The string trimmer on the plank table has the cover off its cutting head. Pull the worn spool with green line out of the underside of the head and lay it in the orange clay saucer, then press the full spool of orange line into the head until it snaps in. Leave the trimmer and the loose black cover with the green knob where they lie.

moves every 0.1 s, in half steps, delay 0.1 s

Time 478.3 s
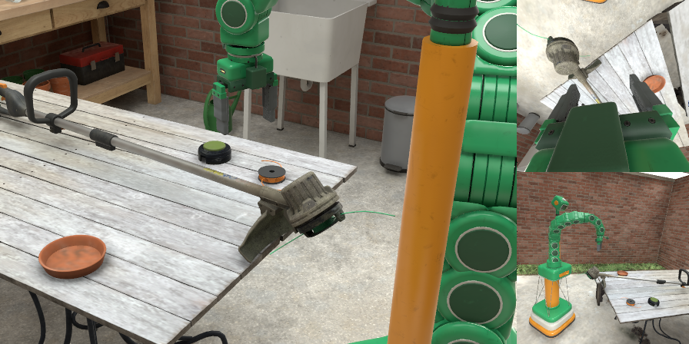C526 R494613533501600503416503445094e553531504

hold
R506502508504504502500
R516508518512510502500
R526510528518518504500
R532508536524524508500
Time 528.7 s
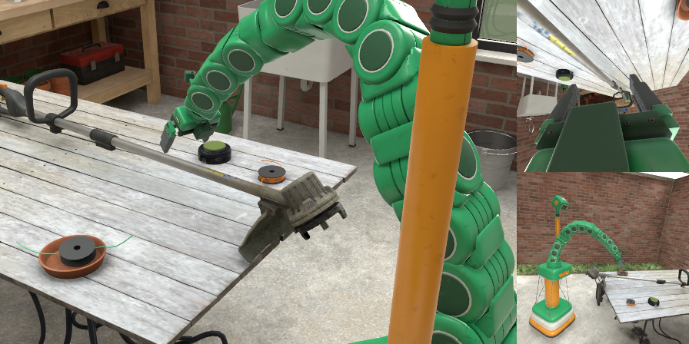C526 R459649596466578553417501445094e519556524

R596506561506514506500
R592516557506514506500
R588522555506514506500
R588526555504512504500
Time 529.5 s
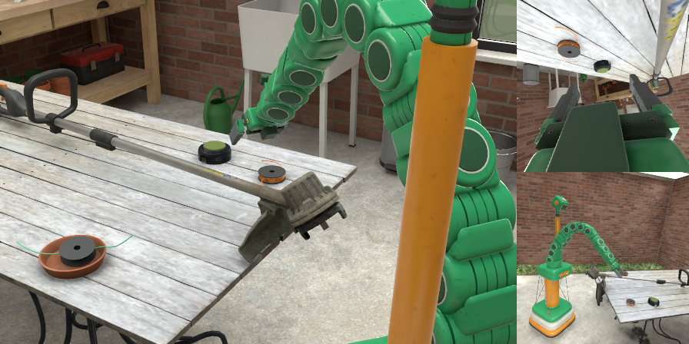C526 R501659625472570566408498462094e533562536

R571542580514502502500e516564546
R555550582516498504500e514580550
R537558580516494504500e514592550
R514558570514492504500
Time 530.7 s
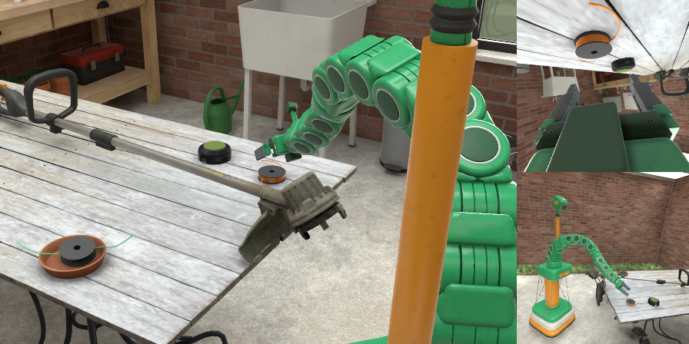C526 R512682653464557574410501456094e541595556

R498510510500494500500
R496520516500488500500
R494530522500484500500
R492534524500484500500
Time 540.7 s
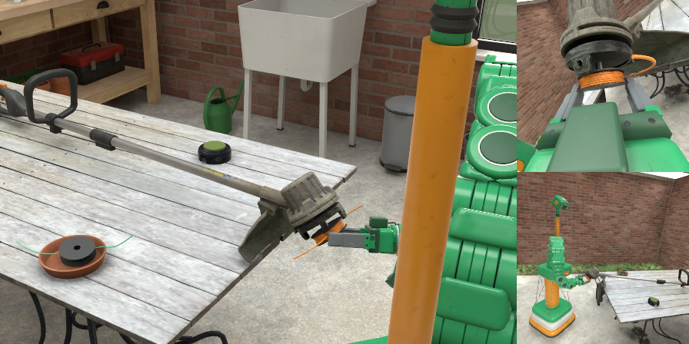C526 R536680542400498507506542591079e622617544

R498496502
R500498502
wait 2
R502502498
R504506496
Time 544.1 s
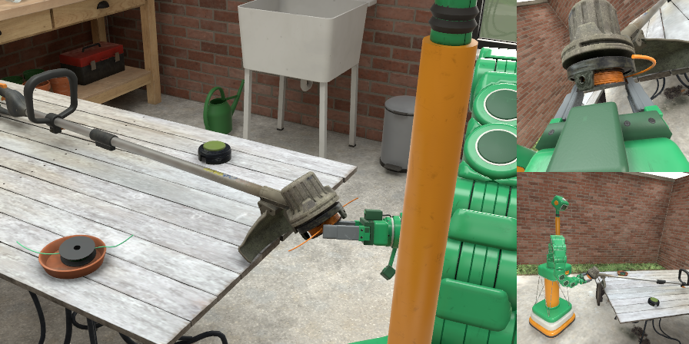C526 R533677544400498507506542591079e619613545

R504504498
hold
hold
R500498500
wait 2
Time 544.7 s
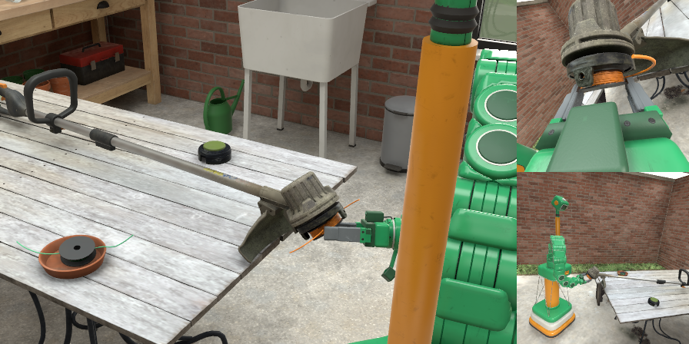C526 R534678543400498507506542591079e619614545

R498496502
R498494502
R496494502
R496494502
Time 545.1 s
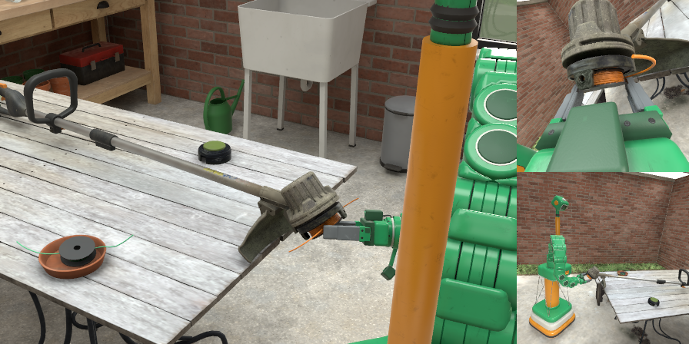C526 R533677544400499507506542591079e619613545

R498494502
hold
hold
R500496500
R504502498
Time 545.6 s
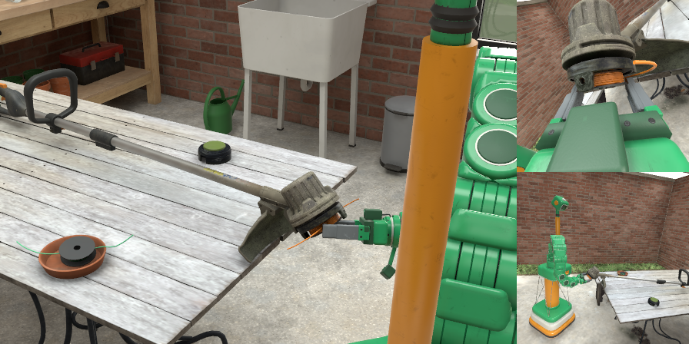C526 R533677544400499507506542590079e618612545

R506506496
hold
hold
hold
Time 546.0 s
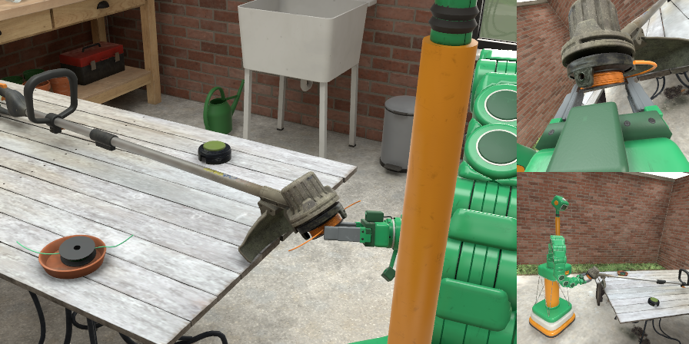C526 R534678543400498507506542591079e619614545

R498496502
R496494504
R496492504
R496492502
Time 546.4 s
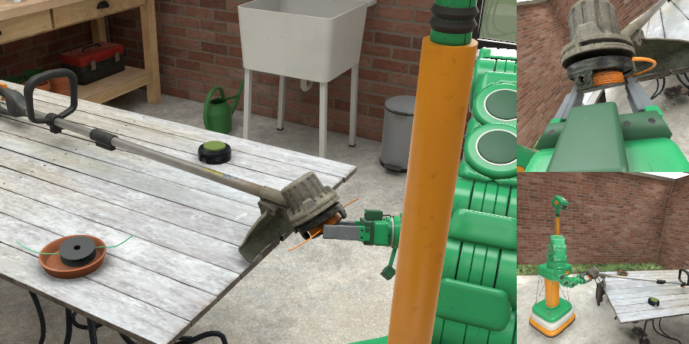C526 R533677544400499507506542590079e618612545

R496492502
hold
hold
R498496500
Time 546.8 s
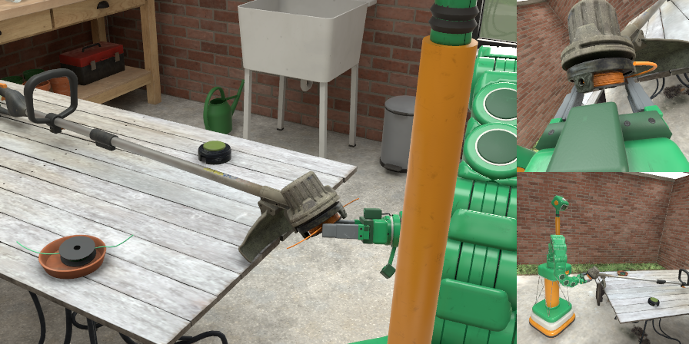C526 R533677544400499508507543590079e618612545

R504500498
R508506494
hold
hold
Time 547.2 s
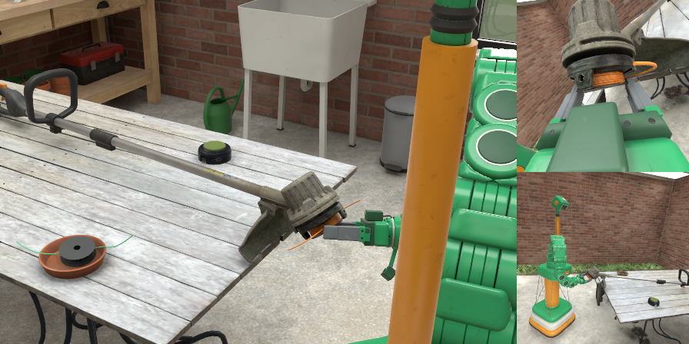C526 R534678543400498508506542590079e619613545

R500500500
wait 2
R500498500
R498494502
R496494504
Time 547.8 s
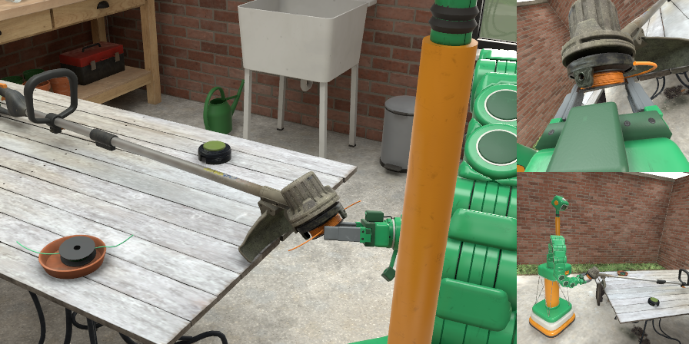C526 R534678543400498507506542591079e619614545

R496494502
R496494502
R496492502
R496492502
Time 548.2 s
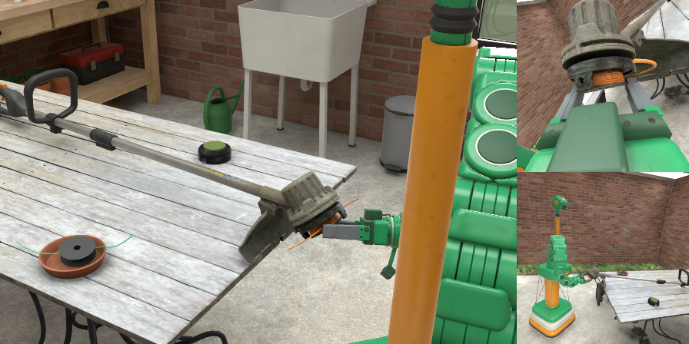C526 R533677544400499508506542590079e618612545

R496490504
R496490504
hold
hold
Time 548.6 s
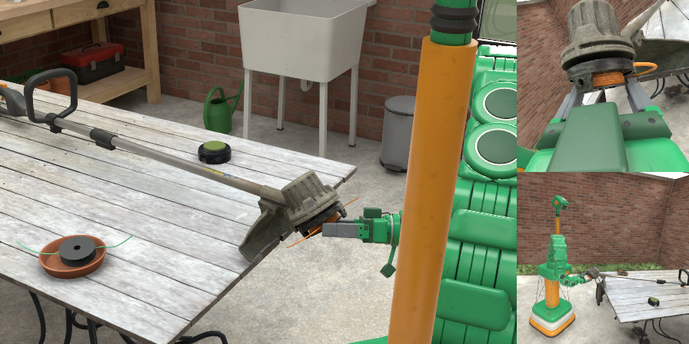C526 R533676544400499508507543590079e618611545

R496496502
R498498500
R500498500
hold
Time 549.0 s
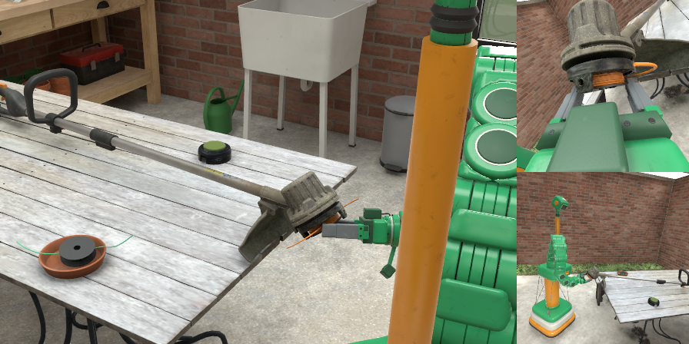C526 R533677544400499508507543590079e618612545

R500496500
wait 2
R500498500
R500500500
R500502500
hold
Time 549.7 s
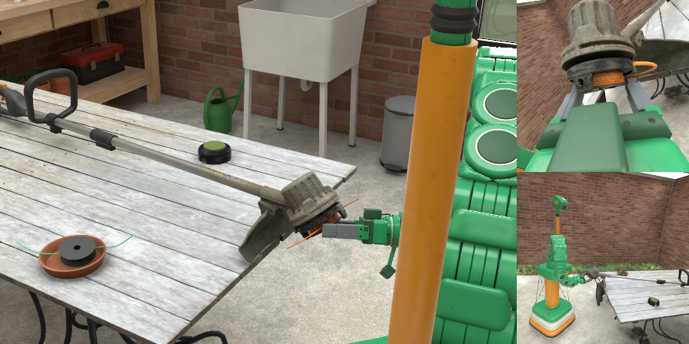C526 R533677544400498508506543590079e618612545

R500504498
hold
hold
R500500500
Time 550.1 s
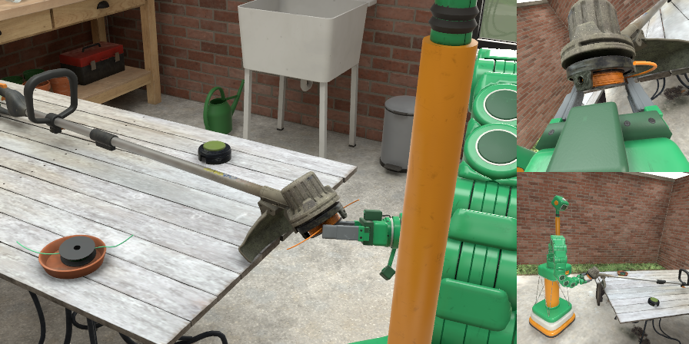C526 R533677544400498507506542591079e618613545

hold
R504506496
R510512492
R512514492
R512514492
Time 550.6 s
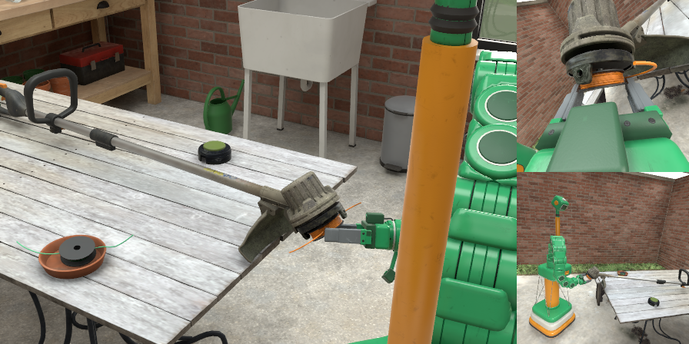C526 R535679543400498508506542591079e620616545

hold
hold
R494494502
R490488506
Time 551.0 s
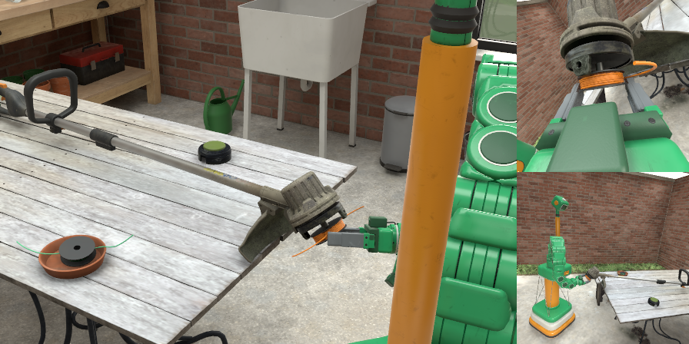C526 R535680542400498507506542591079e620616545

R490486508
R492486508
R494488506
R494490504e502492498
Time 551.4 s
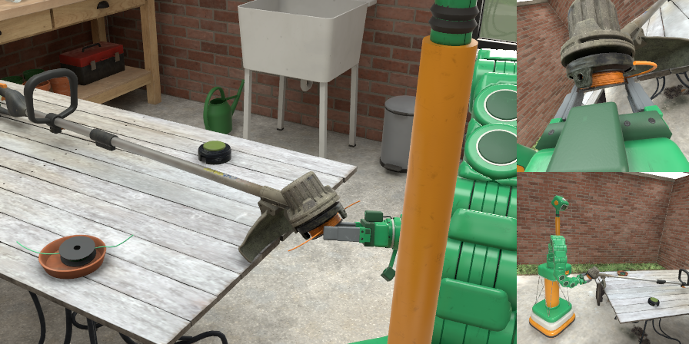C526 R534678544400498507506542591079e618614545

R494492504
R496492504
R494490504
R492490504
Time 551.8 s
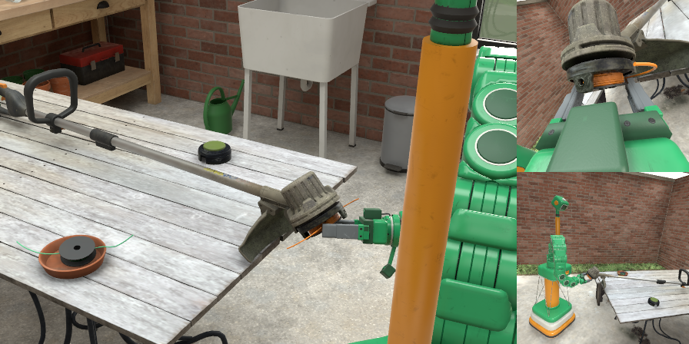C526 R533677544400499507506543590079e618612545

hold
R494492506
hold
R494494504
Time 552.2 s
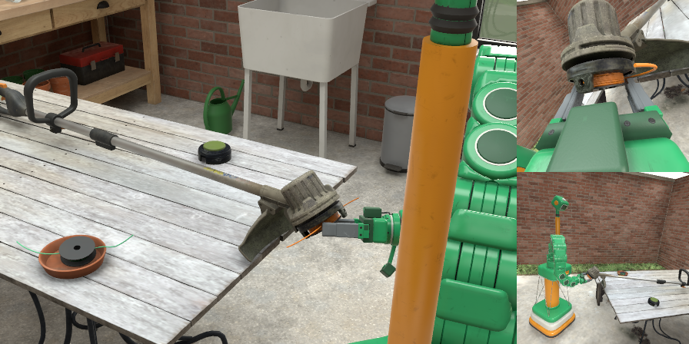C526 R533676544400499507506543590079e618611545

R494498502
R498500500
R498498500
hold
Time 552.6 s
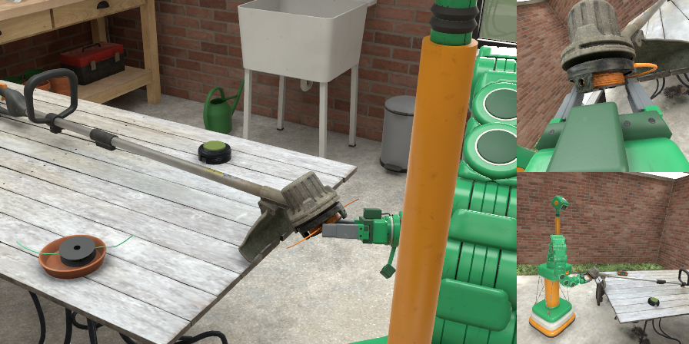C526 R533677544400499508507543590079e618612545

hold
R500498500
R500500498
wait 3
R500500500502498500516
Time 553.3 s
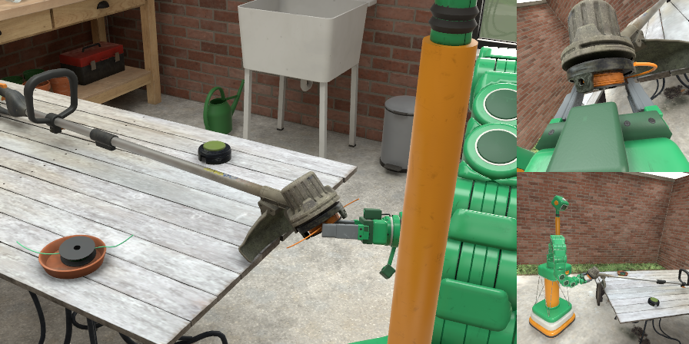C526 R533677544400498508507543590079e619613545

hold
hold
hold
R502500498
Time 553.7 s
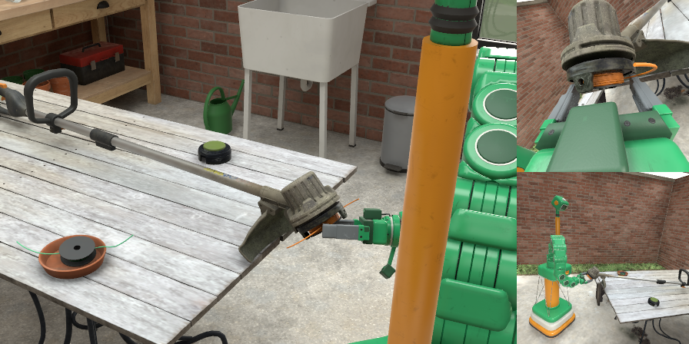C526 R533677544400498507506542591094e618613545

R506506496
R514514492
R526520488
R540522488
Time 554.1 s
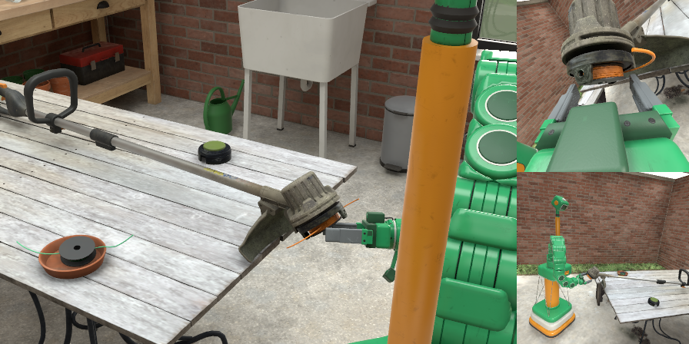C526 R535679543400498507506542591094e620614545

R556518488
R566514488
R564508492
R558500496
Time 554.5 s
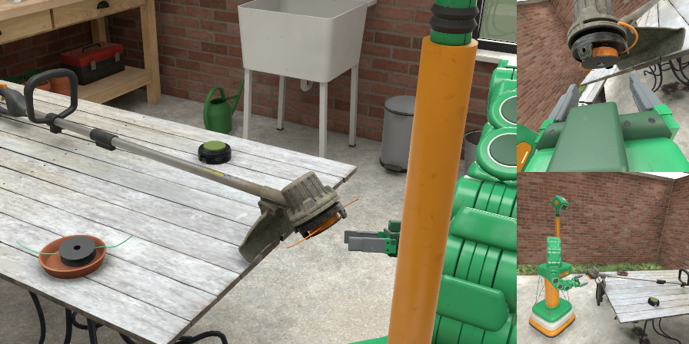C526 R548683540400498507506542591094e630618542

R546498498
R534496498
R520496500
hold
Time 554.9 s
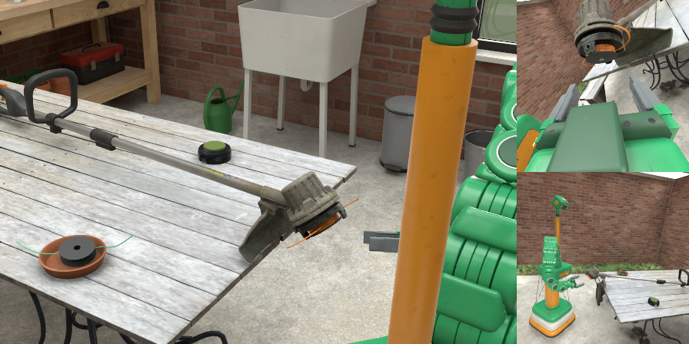C526 R558682540400498507506542591094e639616539

hold
hold
hold
hold
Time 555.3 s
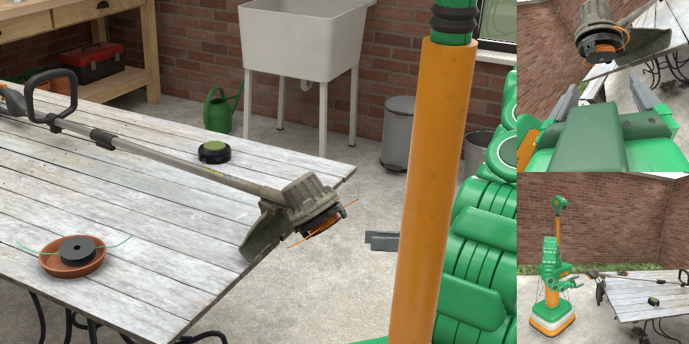C526 R558682540400498507506542591094e639616539

hold
hold
hold
hold
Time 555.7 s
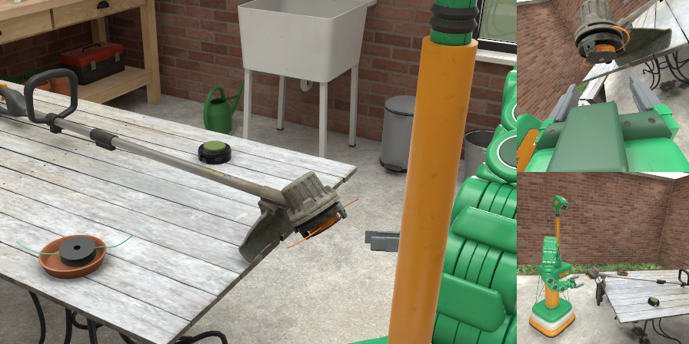C526 R558682540400498507506542591094e639616539

hold
R500500500
done
